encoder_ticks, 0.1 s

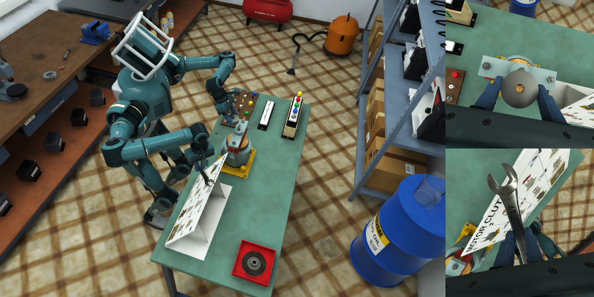R joints 137 56 -124 103 -64 92 81, 427 -299 1100, -1 0 -100, -66 -75 0, 17. L joints 95 26 -78 113 -110 100 83, 464 59 1071, 49 2 -87, 1 -100 -2, 57. Torso joints 383. Base. Camera 730 -1039 2150, -18 63 -76, 95 32 4
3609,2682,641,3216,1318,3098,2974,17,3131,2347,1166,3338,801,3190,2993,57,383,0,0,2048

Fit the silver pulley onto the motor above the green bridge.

3610,2681,642,3215,1319,3099,2973,0,3127,2343,1164,3338,797,3187,2996,47,383,0,0,2048
